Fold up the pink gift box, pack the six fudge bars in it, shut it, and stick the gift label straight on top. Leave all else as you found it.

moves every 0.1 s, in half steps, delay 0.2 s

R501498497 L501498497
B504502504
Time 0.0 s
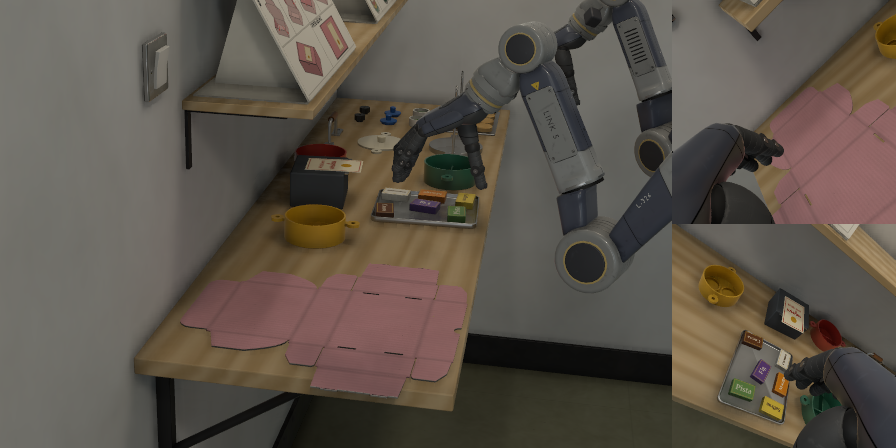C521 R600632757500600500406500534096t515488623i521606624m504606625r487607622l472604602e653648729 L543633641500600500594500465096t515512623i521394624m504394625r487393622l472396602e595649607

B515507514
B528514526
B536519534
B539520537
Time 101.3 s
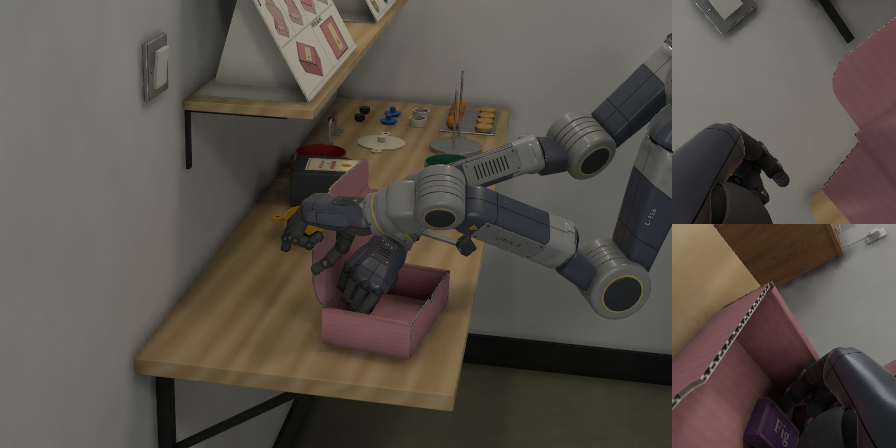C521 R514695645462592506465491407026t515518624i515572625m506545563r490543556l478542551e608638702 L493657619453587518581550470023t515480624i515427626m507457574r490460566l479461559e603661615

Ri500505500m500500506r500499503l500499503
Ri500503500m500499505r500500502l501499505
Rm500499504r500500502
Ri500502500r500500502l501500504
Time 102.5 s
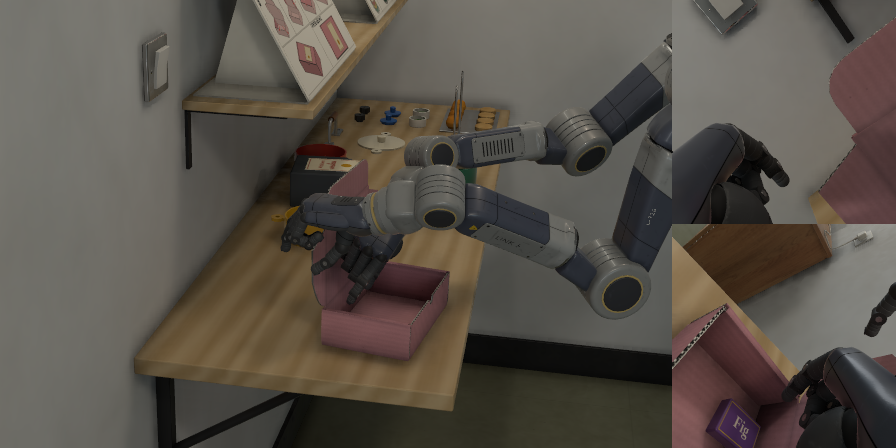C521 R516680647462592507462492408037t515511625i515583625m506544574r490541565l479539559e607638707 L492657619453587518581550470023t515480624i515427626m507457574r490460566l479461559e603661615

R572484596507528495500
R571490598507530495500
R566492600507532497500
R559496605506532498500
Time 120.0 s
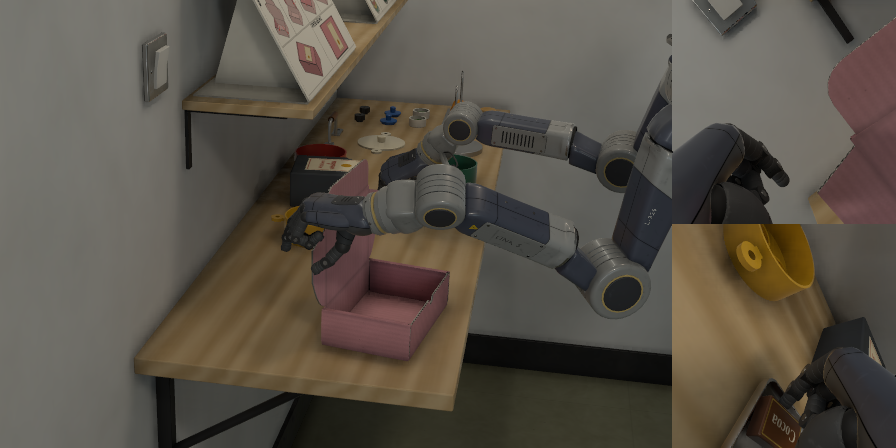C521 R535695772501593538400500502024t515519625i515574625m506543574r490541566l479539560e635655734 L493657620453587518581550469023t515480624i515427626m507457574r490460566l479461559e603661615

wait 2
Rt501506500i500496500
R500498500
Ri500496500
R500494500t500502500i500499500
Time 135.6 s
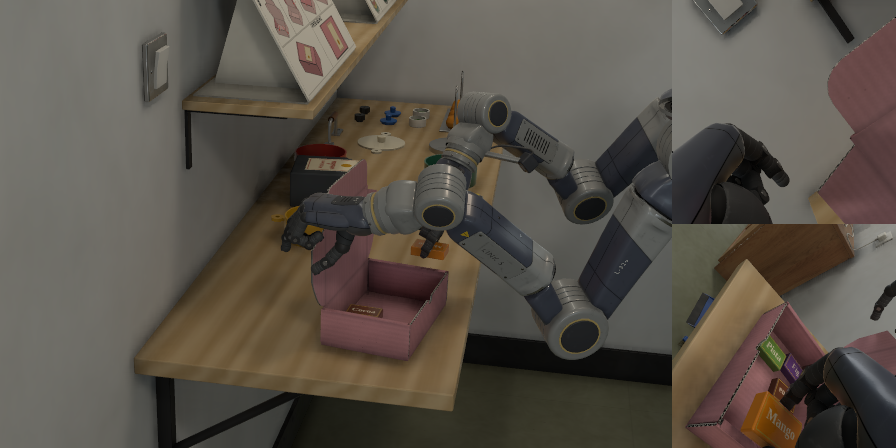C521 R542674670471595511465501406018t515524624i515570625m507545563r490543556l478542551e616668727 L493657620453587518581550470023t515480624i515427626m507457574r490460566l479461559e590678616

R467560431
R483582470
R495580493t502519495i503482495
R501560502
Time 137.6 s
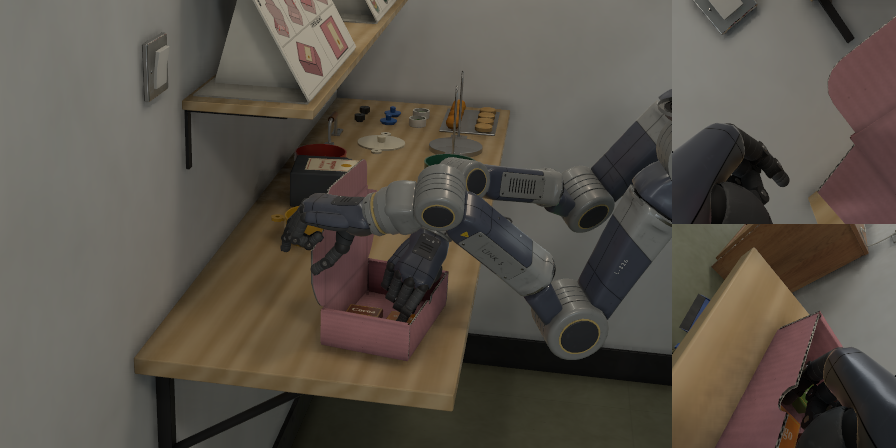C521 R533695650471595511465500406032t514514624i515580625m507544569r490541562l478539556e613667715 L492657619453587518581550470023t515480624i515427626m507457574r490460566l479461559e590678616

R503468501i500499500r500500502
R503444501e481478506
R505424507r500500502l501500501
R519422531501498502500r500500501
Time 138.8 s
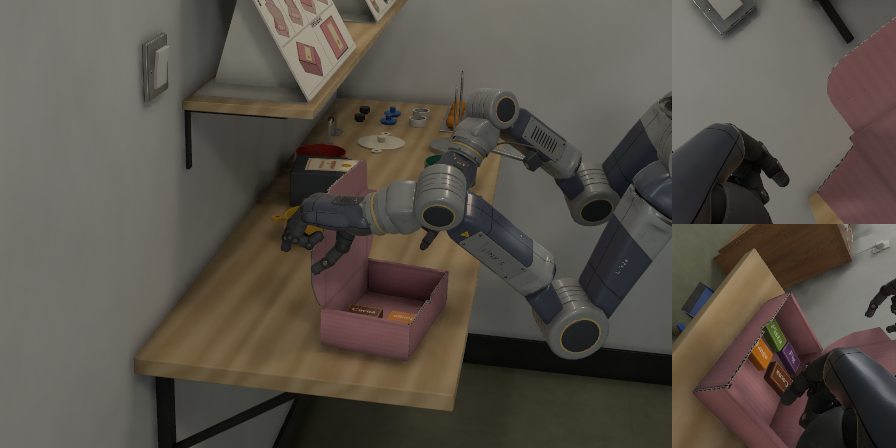C521 R544673687462591513469501405032t514514624i515579625m507544574r490540566l479539559e623671733 L493657620453587518581550469023t515480624i515427626m507457574r490460566l479461559e590678616

R496504621503498503500
R498504620504498505500
R498502620504498505500
R496502621504498505500
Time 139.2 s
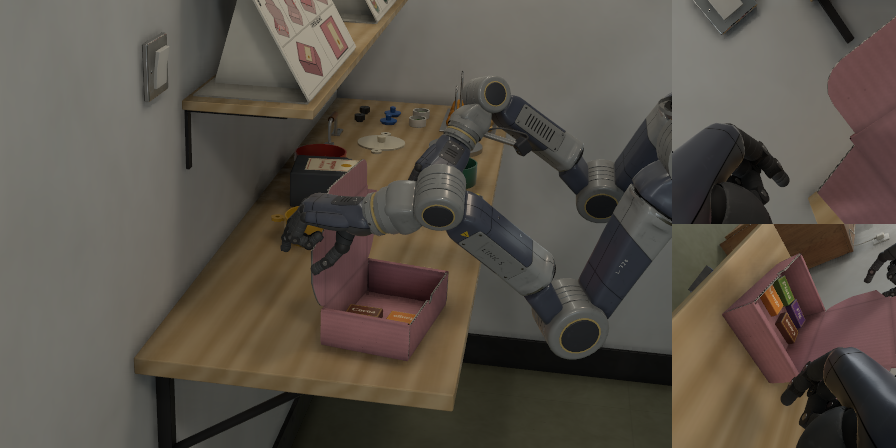C521 R543674711459590515470502405032t514514624i515579625m507544574r490540566l479539559e627672738 L492657620453587518581550469023t515480624i515427626m507457574r490460566l479461559e590678616

R496502621504498505500
R498502620504498505500
R498502620504498505500e505474543
R497502618502498506500
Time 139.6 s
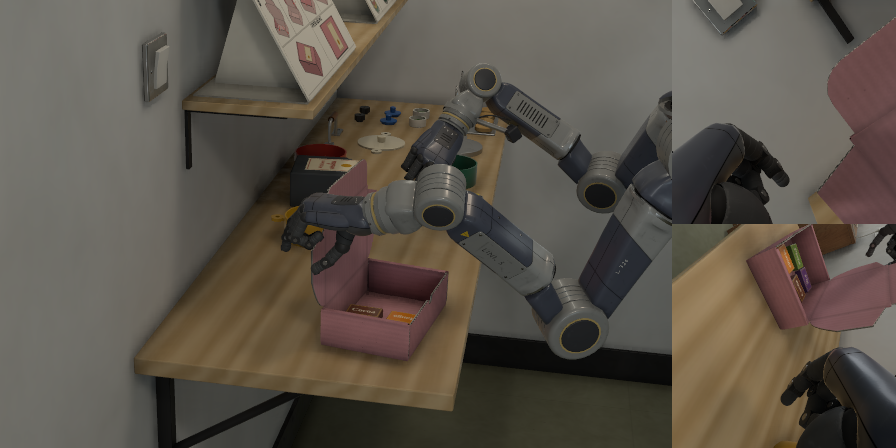C521 R542674737455588516472503404032t514514624i515579625m507544574r490540566l479539559e631669746 L493657620453587518581550469023t515480624i515427626m507457574r490460566l479461559e590678616

R495502619502498506500
R497502618504498505500
R498502620505498507500
R498502620505498507500
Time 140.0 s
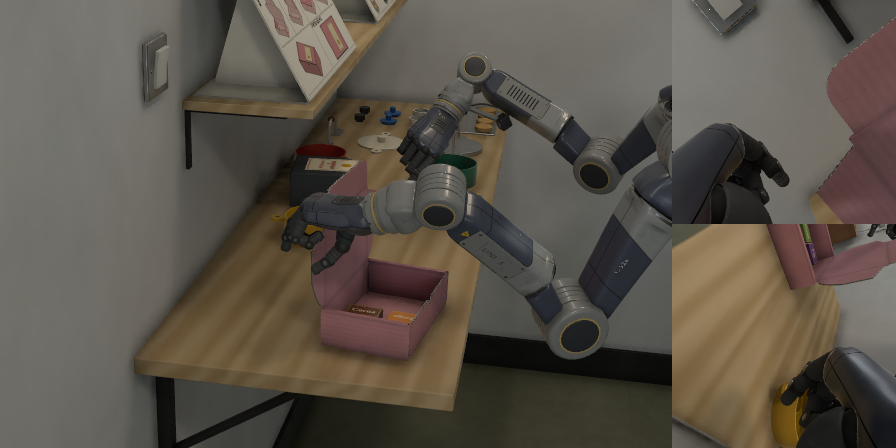C521 R541675764452586517474504404032t514514624i515579625m507544574r490540566l479539559e631663755 L493657620453587518581550469023t515480624i515427626m507457574r490460566l479461559e590678616

R497506616504498505500
R497524597504498505500
R498548574
R500562541
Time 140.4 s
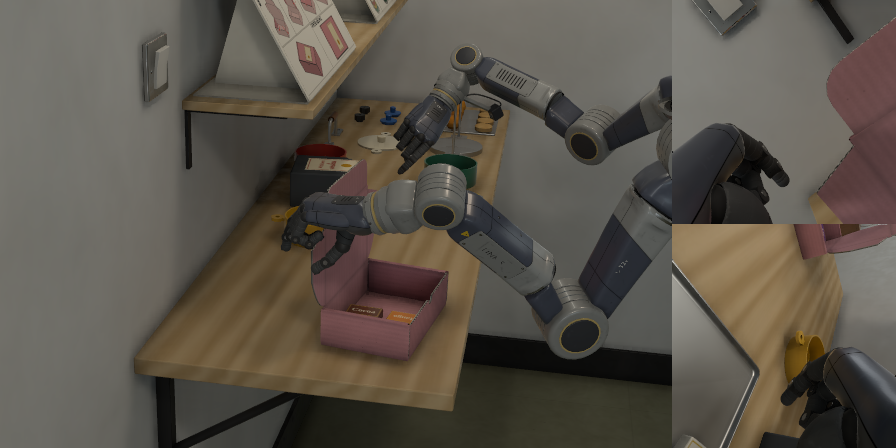C521 R539676790448583518475505403032t514514624i515579625m507544574r490540566l479539559e628652763 L493657620453587518581550469023t515480624i515427626m507457574r490460566l479461559e590678616

R500560511
R501536497
R503510497501500502500
hold
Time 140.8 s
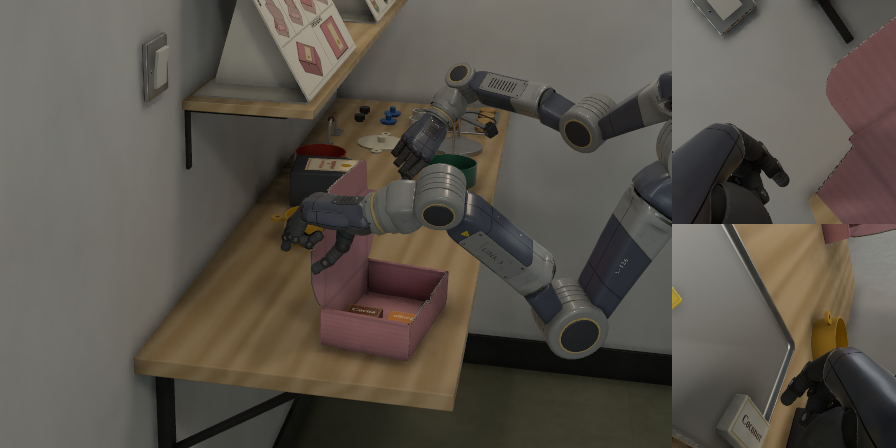C521 R539689798447583518476506403032t514514624i515579625m507544574r490540566l479539559e626646765 L493657620453587518581550469023t515480624i515427626m507457574r490460566l479461559e590678616

hold
R505504502500496500500t501504500i500496500
R509510507500494500500t501505500i500495500
R507508506
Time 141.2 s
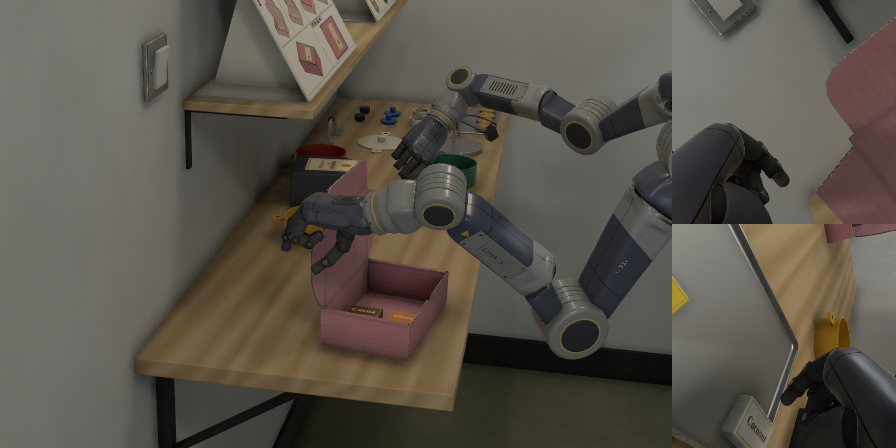C521 R539689798447583518476506403032t514514624i515579625m507544574r490540566l479539559e626647765 L493657620453587518581550469023t515480624i515427626m507457574r490460566l479461559e590678616

R504506500t501510499i501490499m500500499r500500499l500500499
R503506497t500502500i500499500m500500501r500499500l500500501
R503506497t500510499i501491499m500500499r500500499l500500499
R501506497t499497501i499504501m500500501r500500501l500500501
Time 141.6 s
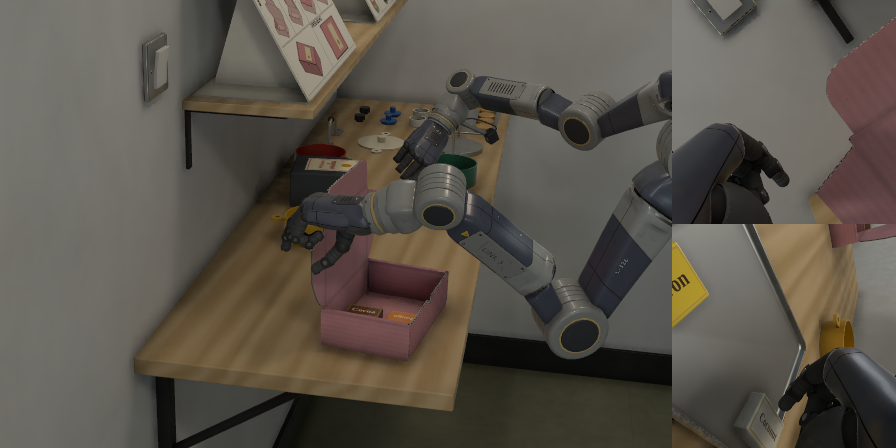C521 R540692799446583517478506403020t516522624i516570625m507544573r490540566l479539559e625645765 L493657620453587518581550469023t515480624i515427626m507457574r490460566l479461559e590678616

R501504497
R501502493i499507501
R501500487t500497500i500503500
R500498485i500501500
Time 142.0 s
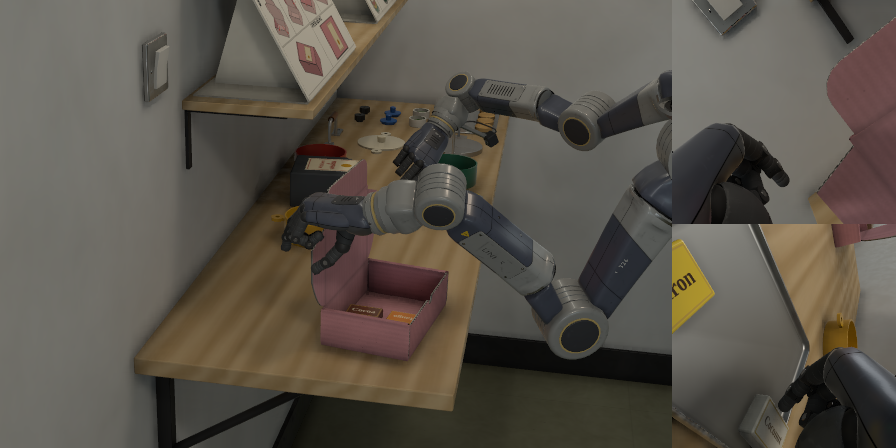C521 R540693798446583517478506403023t515521625i515574626m507544574r490540566l478539560e625646765 L493657620453587518581550469023t515480624i515427626m507457574r490460566l479461559e590678616

R498498486i500499500
R500500489500498500500
R501502493
R502508495
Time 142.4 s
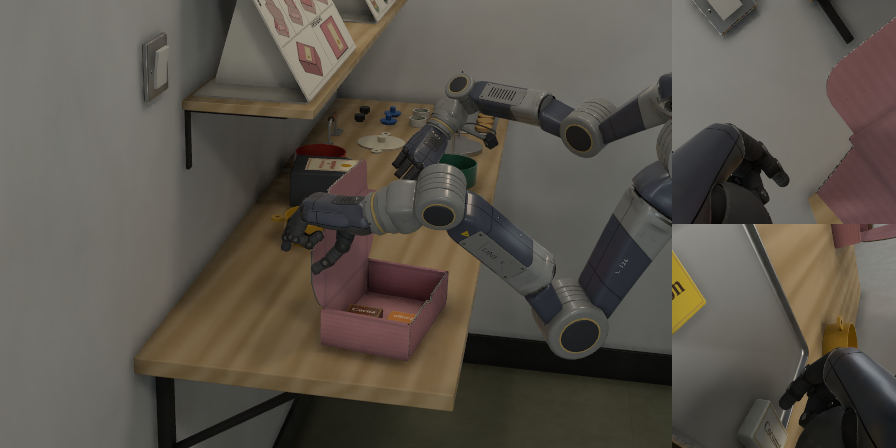C521 R539693796446583517478506403025t515519625i515574626m507544574r490540566l478539560e626648764 L493657620453587518581550469023t515480624i515427626m507457574r490460566l479461559e590678616

R501512497t501501500
R502510499
R502506499
hold
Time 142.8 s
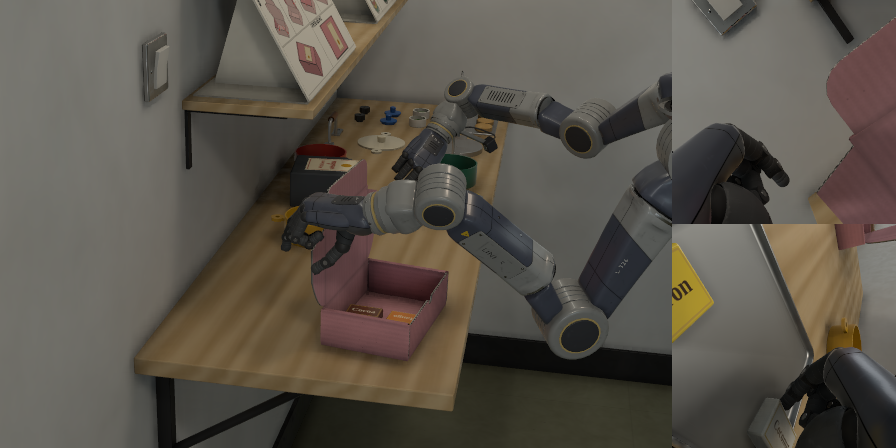C521 R539696795446583516479506402025t515519625i515574626m507544574r490540566l478539560e626649763 L493657620453587518581550469023t515480624i515427626m507457574r490460566l479461559e590678616

hold
Ri501500500
hold
Rt500505500i501495500
Rt500506500
R503502501i500495500
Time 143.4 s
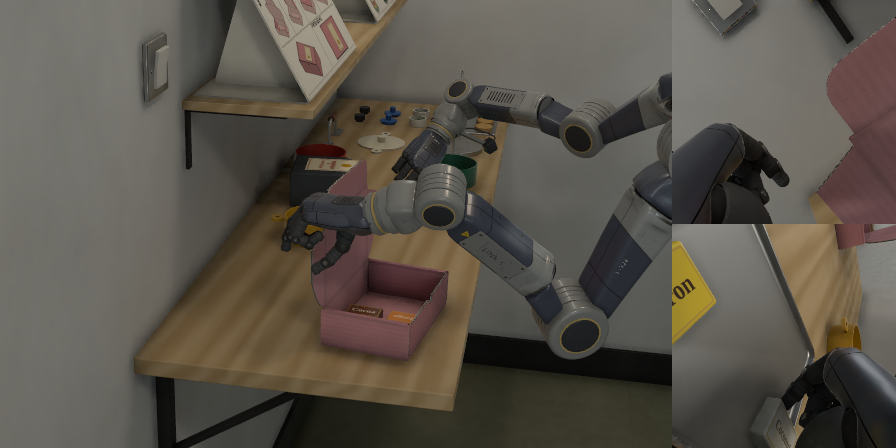C521 R539696795446582516479505402023t515520625i515574625m507544574r490540566l478539560e625648763 L493657620453587518581550469023t515480624i515427626m507457574r490460566l479461559e590678616

Rt500501500i500498500
R503498501t500507498i501491498m500500499r500500499l500500499
R503472501t501515496i503483496m500500497r500500497l501500497
R502442495t501517495i503482495
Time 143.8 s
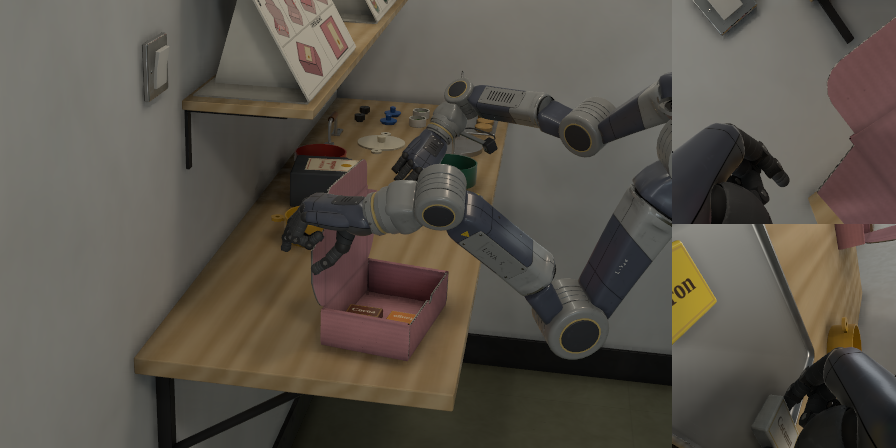C521 R539696796446582516479505402020t515523625i514572626m507544574r490540566l478539560e625648763 L493657620453587518581550469023t515480624i515427626m507457574r490460566l479461559e590678616

R503420471502502499500t500511498i501489498m500500497r500500497l501501497e516514502
R503422440t501508498i501491498m500500497r500500497l501500497e521530493
R502448406502502499500t501509498i501490498m500500497r500500497
R498476382502504499500t501512497i501488497m500500497r500500497l500500498
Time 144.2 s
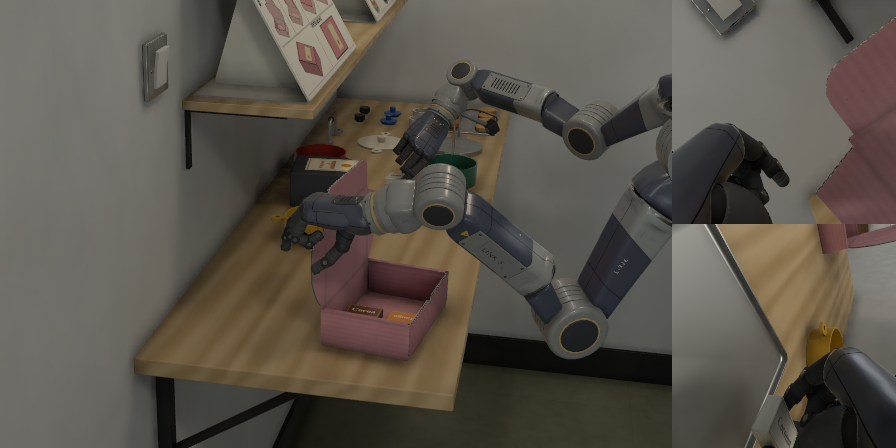C521 R540683792447583518478507403018t515524624i515570625m507544571r490540563l479540557e627649764 L493657620453587518581550469023t515480624i515427626m507457574r490460566l479461559e590678616

R498492371500504500500t501514497i501486497m500500497r500500497l500500498
R499492368501504502500t501512497i501488497m500500497l500500498
R500490370501504502500t501514497i502487497m500500497r500501497l500501498
R500490370502504499500t501509498i502492498m500500497l500501498
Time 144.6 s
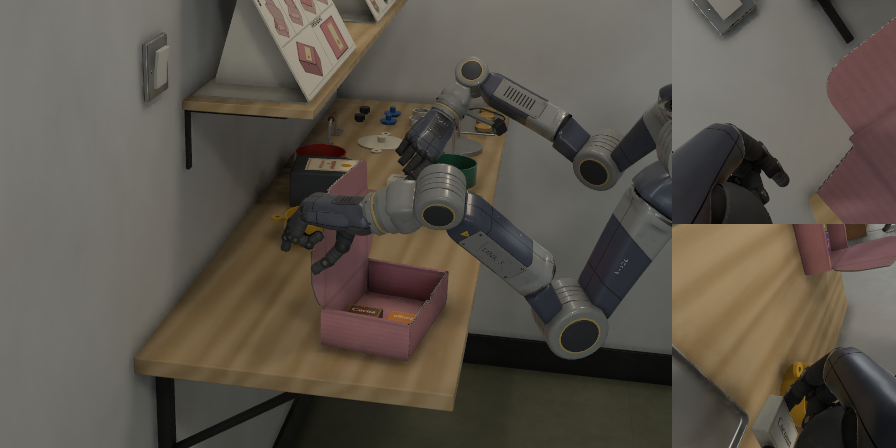C521 R539678766447583520475508403018t515524624i515570625m507544567r490540559l479540554e632662756 L493657620453587518581550469023t515480624i515427626m507457574r490460566l479461559e590678616

R499492373502504499500
R498492371500504500500m500501498r500501499l500501499
R500492370500504500500
R501492372
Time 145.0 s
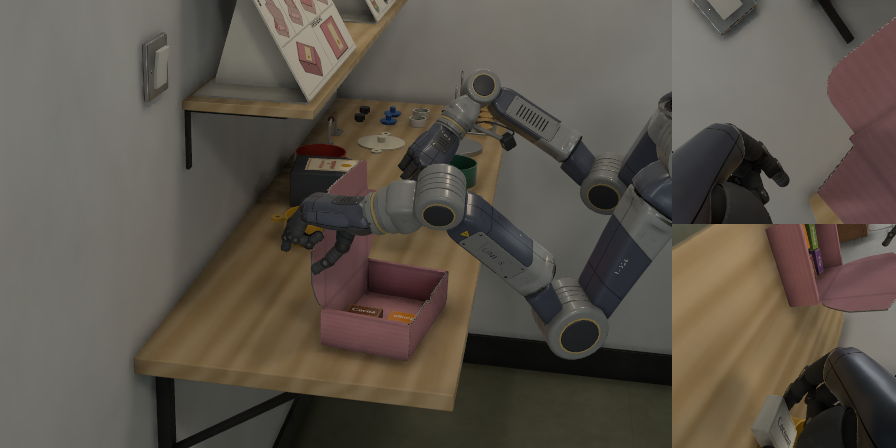C521 R539676738448582523472509404018t515524624i516571625m507544563r490541557l478541551e633670746 L493657620453587518581550469023t515480624i515427626m507457574r490460566l479461559e590678616

R501492372502502499500i500491499r499502499
R501492372502504499500e473496472
R501492372500504500500
R500492374500504500500
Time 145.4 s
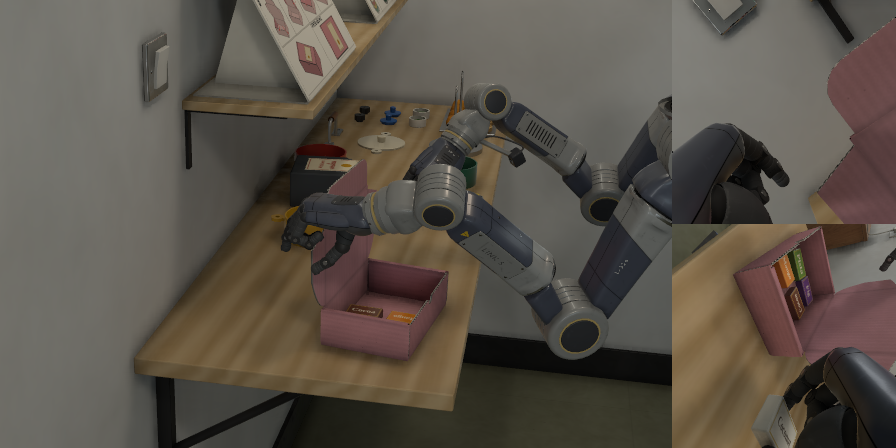C521 R538675710450583526470511405018t515524624i515571625m507545562r490542556l478541551e629673738 L493657620453587518581550469023t515480624i515427626m507457574r490460566l479461559e590678616

R491494374501504502500
R476500380503504501500
R446516401t501509498i502490497
R424534428t501511498i502488497
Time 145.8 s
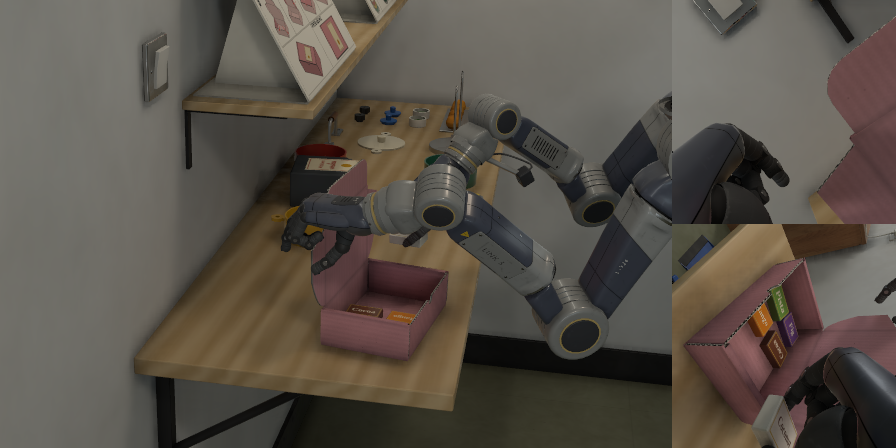C521 R536674682450582528466512407018t515524624i515571626m507545562r490543556l478541551e621670730 L493657620453587518581550469023t515480624i515427626m507457574r490460566l479461559e590678616

R440564460498500501500t501514497i502486497
R470584484t501516496i501484496
R491580499t502518495i502482495
R500562504t502520495i503481495
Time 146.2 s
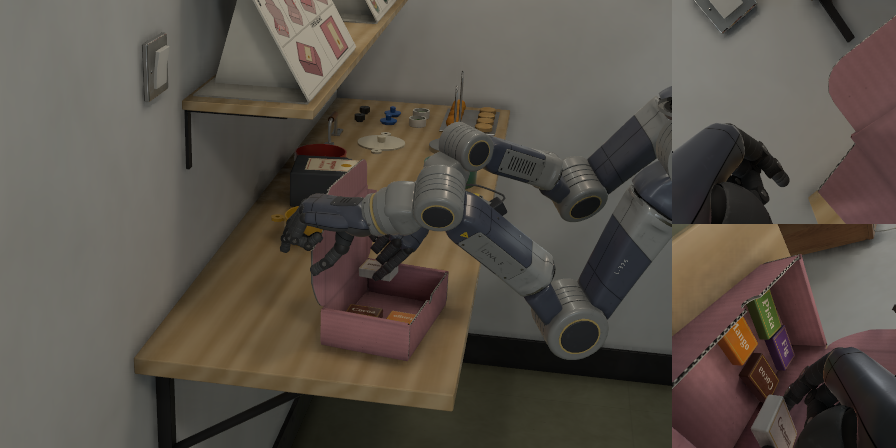C521 R523685668452582529466513407018t516524624i515570625m507545562r490543556l478541551e612665721 L492657619454587518581550470023t515480624i515427626m507457574r490460566l479461559e590678616

R502534506
R503510503t501513497i502487497
Rt501516496i502485496
Rt501518495i502483495
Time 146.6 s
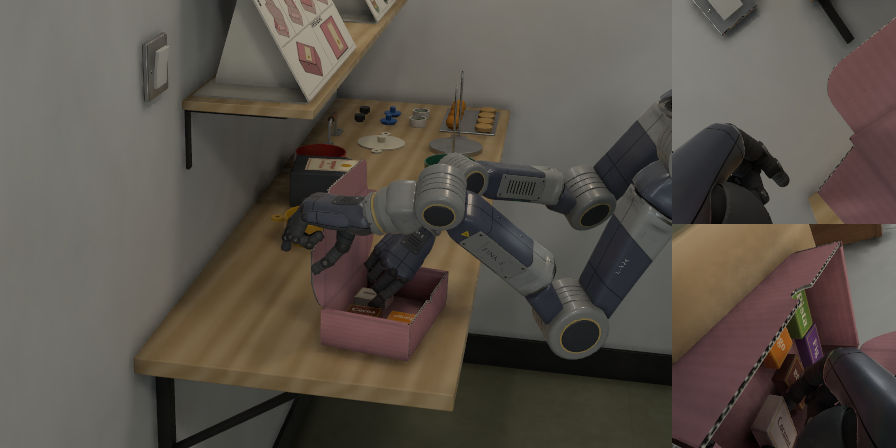C521 R523695668450582528466512407018t516525624i515570625m507545562r490543556l478541551e615668720 L493657620453587518581550469023t515480624i515427626m507457574r490460566l479461559e590678616

Rt501514497i502486497
Rt500505499i501496499
Rt500499500i500501500
Rt500498500i500503500
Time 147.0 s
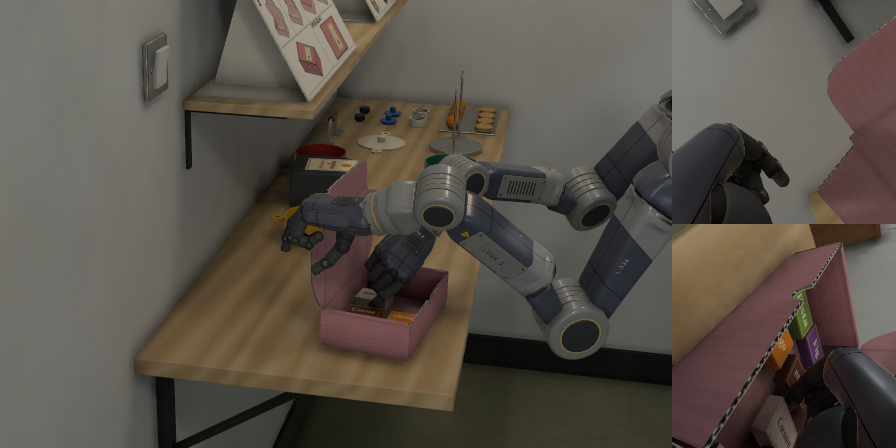C521 R523695668450582528466511407019t516524624i514570625m507545562r490543556l478541551e616669720 L493657620453587518581550469023t515480624i515427626m507457574r490460566l479461559e590678616

Rt500497500i500504500
Rt500497500i500505500
Rt500492500i501510501m500499505r500498504l500500503
Rt499494500i501511501m500499506r500499504l500499503
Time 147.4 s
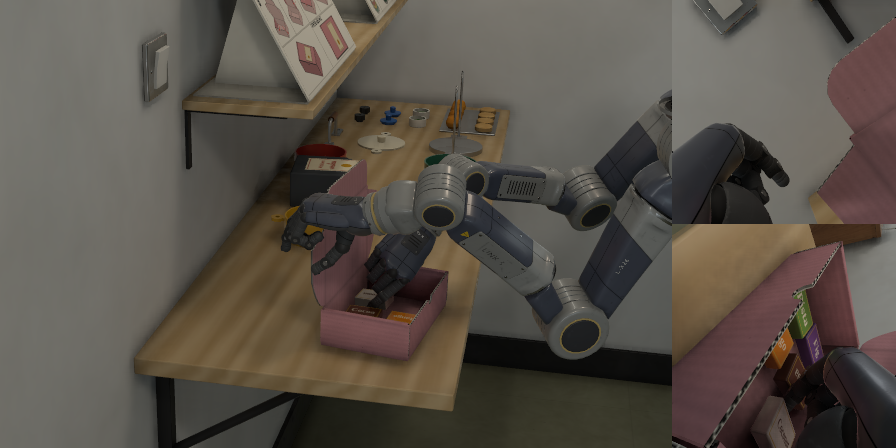C521 R523695668450582528466511407022t516521624i514572625m507545562r490543556l478541551e616669720 L493657620453587518581550469023t515480624i515427626m507457574r490460566l479461559e590678616

Ri502511500m500500506r500498507l501498506
Rt500499500m499500506r500500504l501499503
R503502501i502505500m499500505r500500503l500500503
R503490501m500499504r500500502l500500502
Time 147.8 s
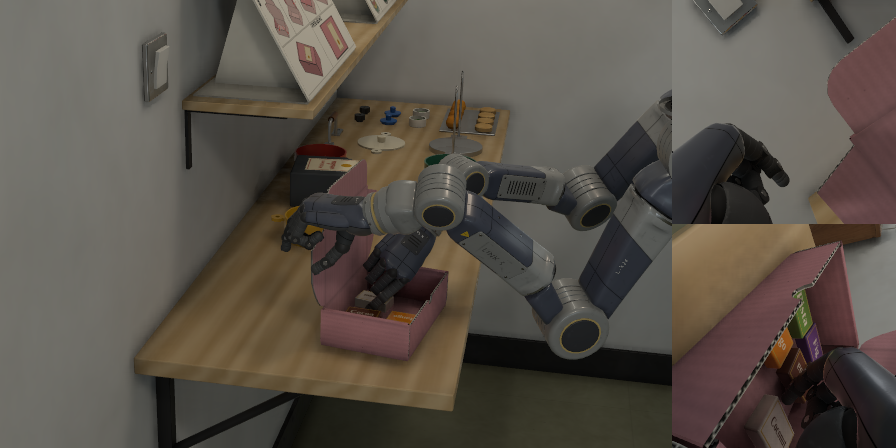C521 R523695668450582528466511407033t515514624i515581625m507544569r490541562l478540556e616669720 L493657620453587518581550469023t515480624i515427626m507457574r490460566l479461559e590678616

R501470502i500499500r500500502
R503440501i499496500m500500501
R506420504500504500500i499495500r500500501l501500501
R527420517494518500500r500499501
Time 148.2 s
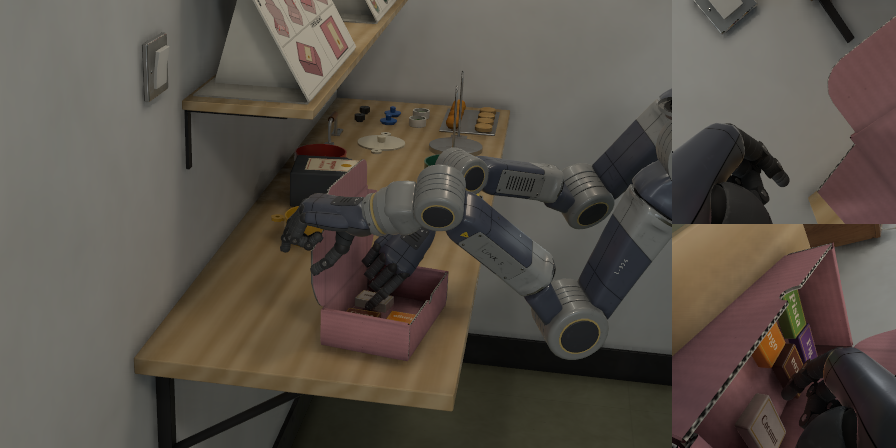C521 R523691668451582529466512407034t515514625i516584625m506543574r490541564l478540558e615668720 L492657619453587518581550470023t515480624i515427626m507457574r490460566l479461559e590678616

R548432532487532501500i500498500
R562456544483540501500r500499501l500499501
R566478555483544501500
R560492581488544498500
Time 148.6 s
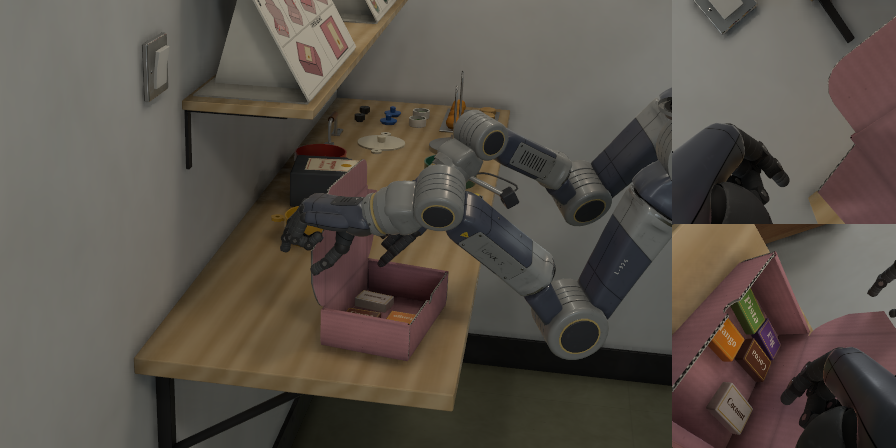C521 R529675672455584531451506413032t515514625i515580625m506544574r490540566l479540559e614667722 L492657619453587518581550470023t515480624i515427626m507457574r490460566l479461559e590678616

R550498605492540497500
R543500619494536496500
R540502622496534495500
R540502622498532494500
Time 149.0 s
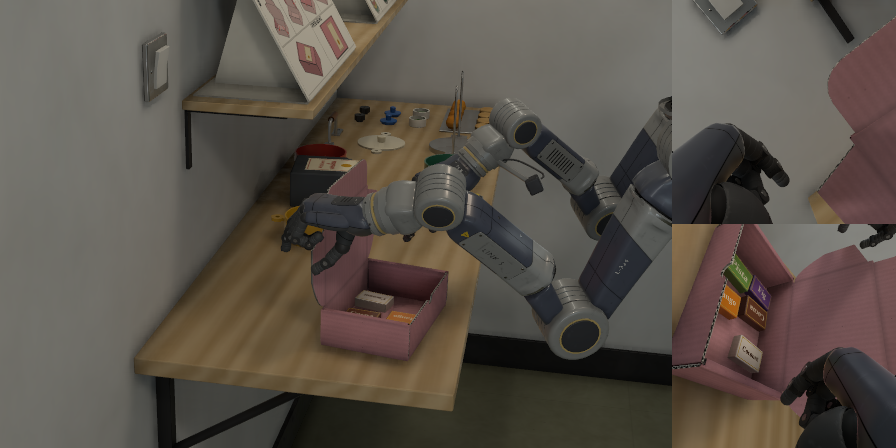C521 R542673691466587535427499432032t515514625i515580625m506544574r490540566l478539560e625675725 L493657619454587518581550469023t515480624i515427626m507457574r490460566l479461559e590678616

R538502623498530494500
R538504623498532494500e534510520
R538504623498532496500
R537502621498532496500
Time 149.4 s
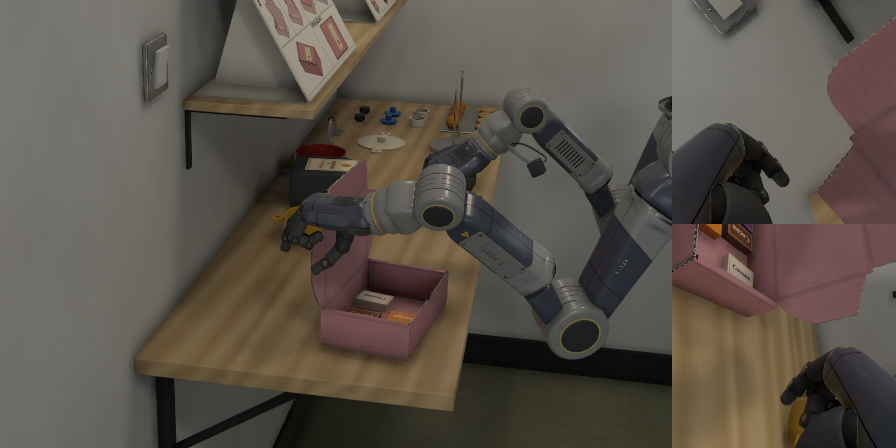C521 R550674718477589539413500451032t515514625i515580625m506544574r490540566l478539560e635679728 L493657620453587518581550469023t515480624i515427626m507457574r490460566l479461559e590678616

R537500621498530494500
R537500621498530494500
R537502621498532496500
R537502619497532497500
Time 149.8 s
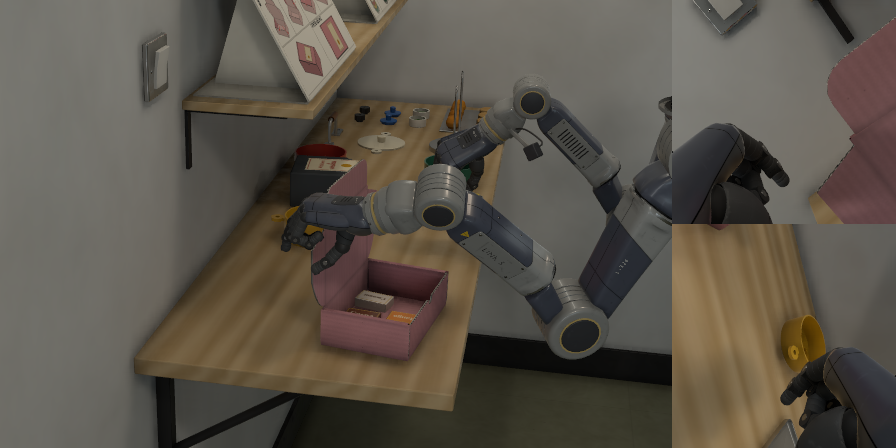C521 R559674744490591541404502472032t515514625i515580625m506544574r490540566l478539560e641681732 L493657620453587518581550469023t515480624i515427626m507457574r490460566l479461559e590678616

R537500621497530497500
R537500621498530496500
R536504617498530494500
R532524604498528496500
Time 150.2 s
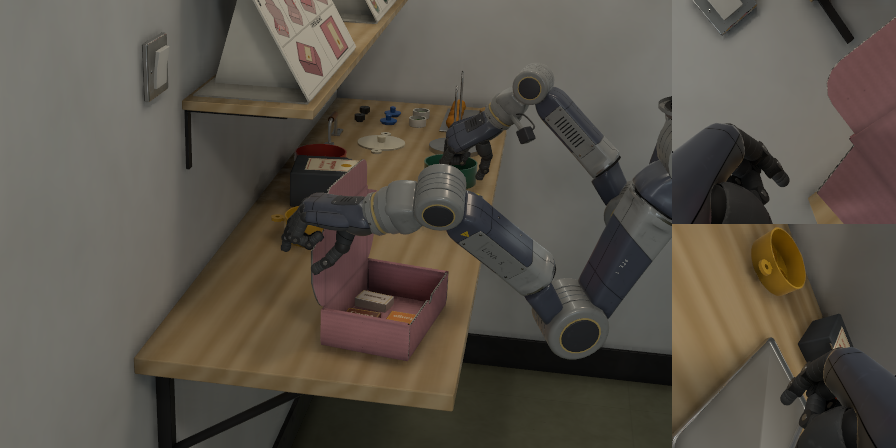C521 R567675771502592539400504496032t515514625i515580625m506544574r490540566l478539560e643680736 L493657620453587518581550469023t515480624i515427626m507457574r490460566l479461559e590678616

R528546582499522498500
R517560545499512498500
R506560515
R502540499
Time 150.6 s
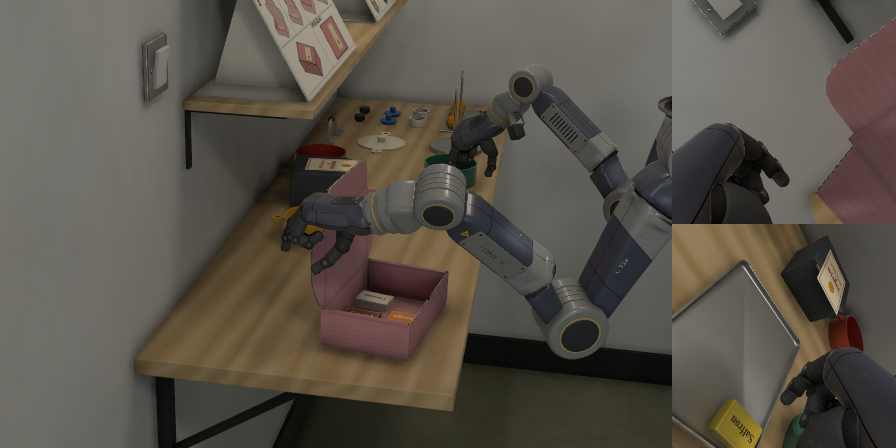C521 R574684792512593536401507514032t515514625i515580625m506544574r490540566l478539560e645679739 L493657620453587518581550469023t515480624i515427626m507457574r490460566l479461559e590678616

hold
hold
hold
hold
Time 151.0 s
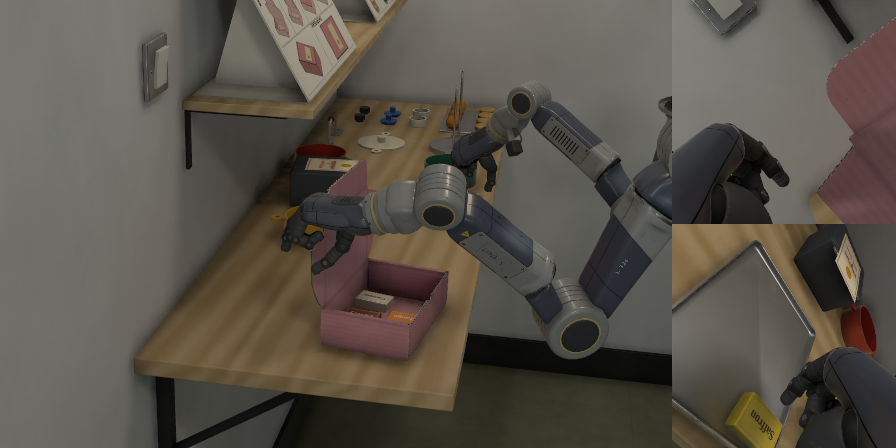C521 R574689792512592536401507514032t515514625i515580625m506544574r490540566l478539560e647681737 L493657620453587518581550469023t515480624i515427626m507457574r490460566l479461559e590678616

hold
hold
R501500502
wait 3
R499502498501504502500t500505500i500495500
R497508497501506502500
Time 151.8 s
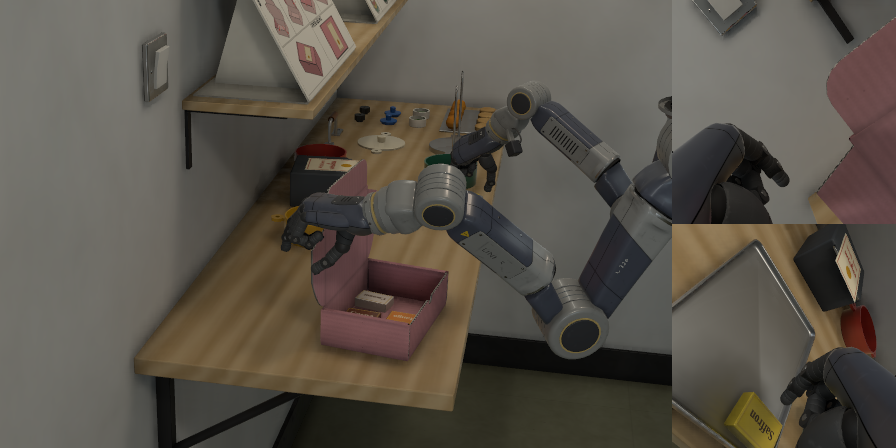C521 R574689792512592536401507514032t515514625i515580625m506544574r490540566l478539560e647681737 L493657620453587518581550469023t515480624i515427626m507457574r490460566l479461559e590678616

R497510497500504500500
R499508498t500510498i501490498m500500499r500500499l501501499
R502508499t500501500i500499500m500500501r500501500
R502508499t500509499i500491499m500500499r500501499
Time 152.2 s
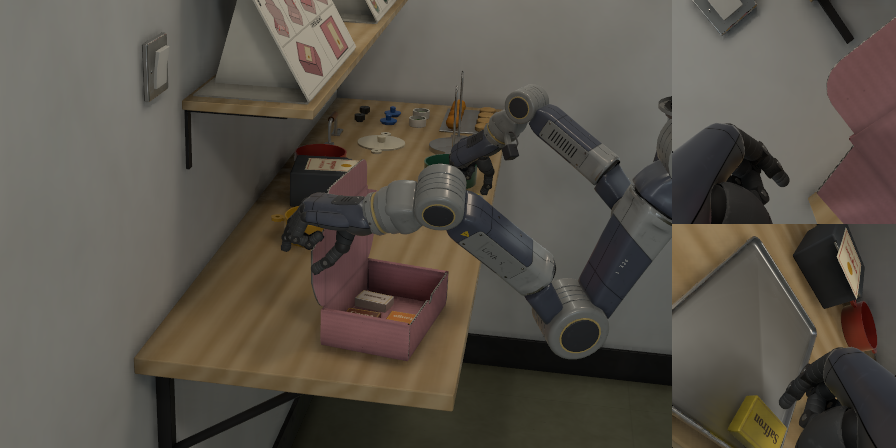C521 R573691792513592536402507517025t515519625i515575625m506544574r490540566l478539560e647681736 L493657620453587518581550469023t515480624i515427626m507457574r490460566l479461559e590678616

R502506499t499496501i499504501m500500501r500500501
Rl500499501
R496502502
R490500502t500498500
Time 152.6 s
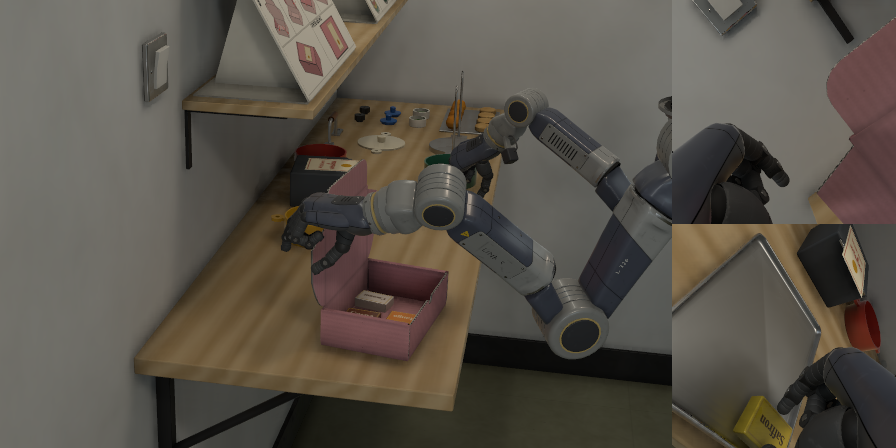C521 R573693792513592536402507517019t515523624i515571625m506543574r490540566l479540559e648682735 L493657620453587518581550469023t515480624i515427626m507457574r490460566l479461559e590678616

R487500501
R487500501
R492500501
R498504501
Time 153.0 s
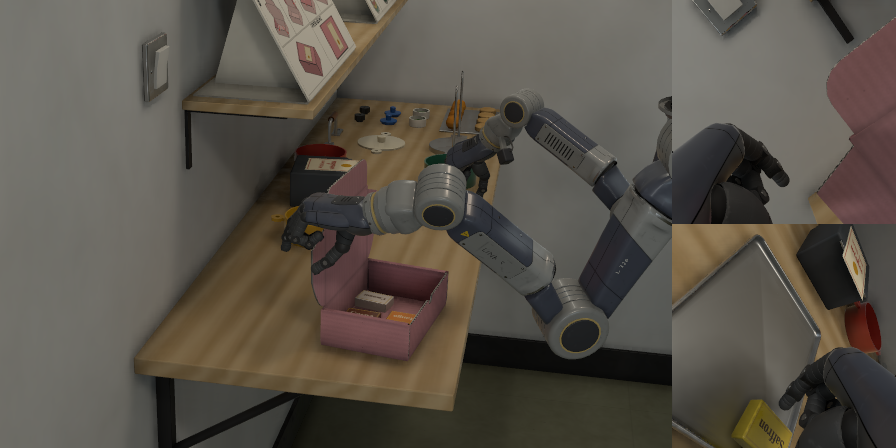C521 R571693793513592536402507517024t514519624i515574625m506544574r490540567l479539560e647681736 L493657620453587518581550469023t515480624i515427626m507457574r490460566l479461559e590678616

R500508500t501500500
R502512499
R502514499
R503510501
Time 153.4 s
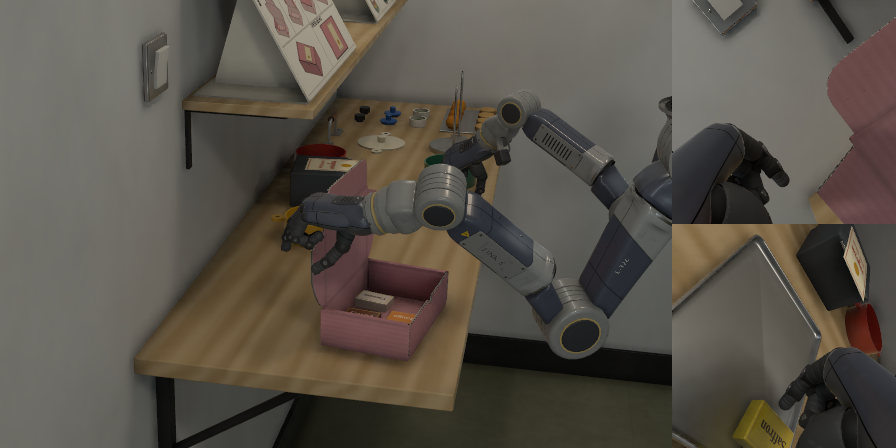C521 R570694793513592536402507517025t514518624i515574625m506544574r490540567l479539560e646681737 L493657620453587518581550469023t515480624i515427626m507457574r490460566l479461559e590678616

hold
R504504498
hold
hold
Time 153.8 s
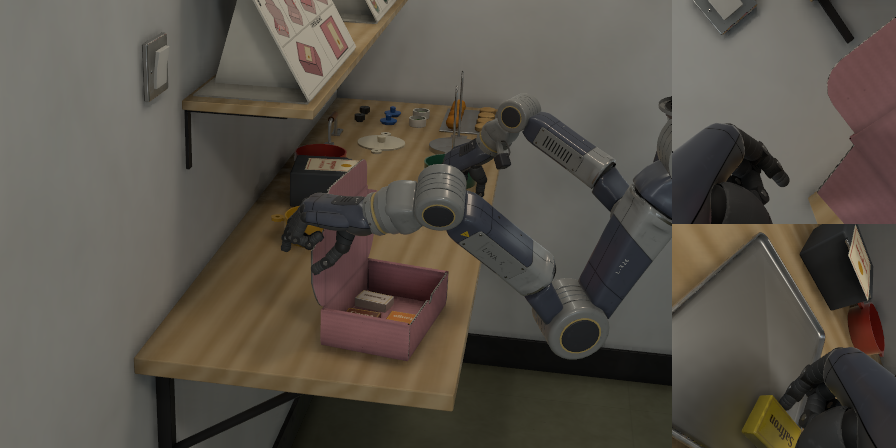C521 R570695793512592537402506517024t515519625i515574625m506544574r490540567l479539560e647681736 L493657620453587518581550469023t515480624i515427626m507457574r490460566l479461559e590678616

R504504500t500505500i501495500
hold
Rt500505500
R504498500t500505500i500494500
R506474500t500503499i501495499r500500499
R502442495t500510497i501488497m500500498r500500497l500501498
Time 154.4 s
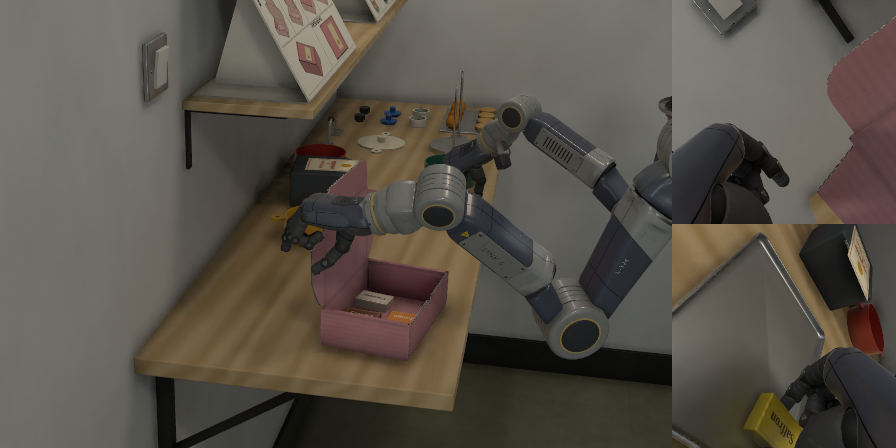C521 R570695793512592537402506517020t515523625i515573626m506543574r490540567l479539560e647681736 L493657620453587518581550469023t515480624i515427626m507457574r490460566l479461559e590678616

R495422472500492500500t501514496i502486496m500500497l501500497e480482530
R490422444502480499500t501509498i501492498m500500497r500500497l501500497
R485448411501470497500t501510498i501492498m500500497r500500497l501500497
R477478384499462498500t501512498i501489498m500500497r500500497
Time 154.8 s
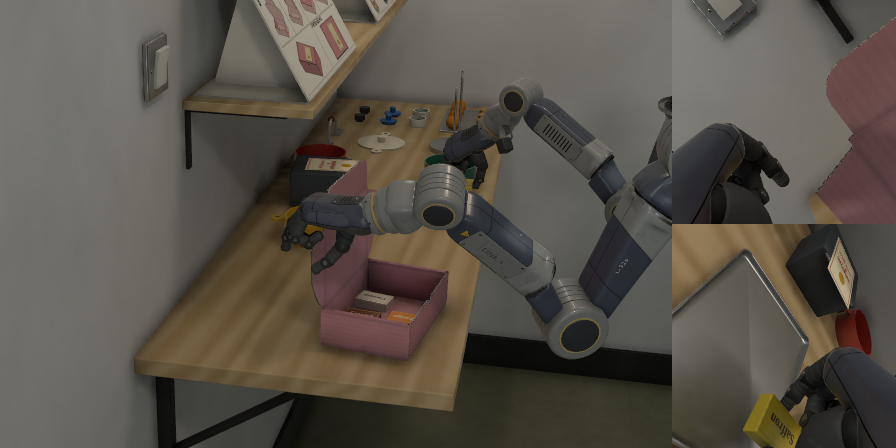C521 R570685790511592537401506515018t515524624i515570625m506544573r490540564l479539558e644679739 L493657620453587518581550469023t515480624i515427626m507457574r490460566l479461559e590678616

R475492374499458498500t501514497i501487497m500500497r500500497l500500498
R477494373501458497500t501516496i502485496m500500497r500500497l500500498
R476492376501458497500t501517496i502482496m500500497l500501498
R476494376499456498500t501515496i502485496m500500497r500501497l500501498
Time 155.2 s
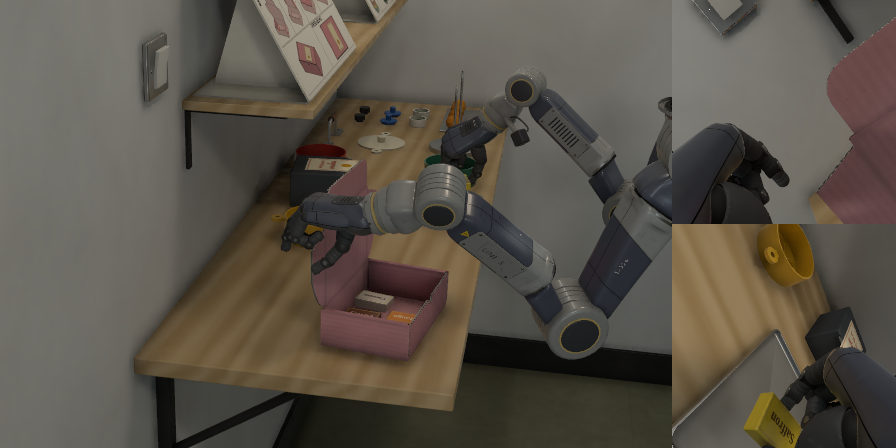C521 R564678764501592539402508484017t515525624i515571625m506544568r490540560l479539555e642680736 L493657620453587518581550469023t515480624i515427626m507457574r490460566l479461559e590678616

R476494376499456498500t501517496i502483496m500500497l500501498
R476494376499458498500t501515496i502485496m500500497
R476492376499458498500t501513497i502487497m500501498r500501499l500501499
R476492376499458498500t501515496i502485496l500501499
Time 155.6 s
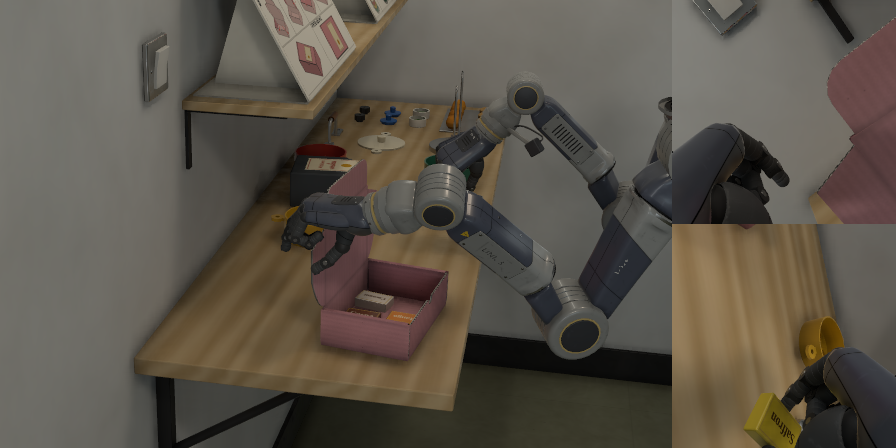C521 R559677740491592539410509457017t515525624i515570625m506544565r490540558l479540552e640680734 L493657620453587518581550469023t515480624i515427626m507457574r490460566l479461559e590678616

R477492377501458497500t501513497i502487497m500501499r500501499
R475492378499458498500t502515496i502485496r499501499
R475494378499458498500t501517496i502483496r499502499
R476494380500458500500t502519495i503481495
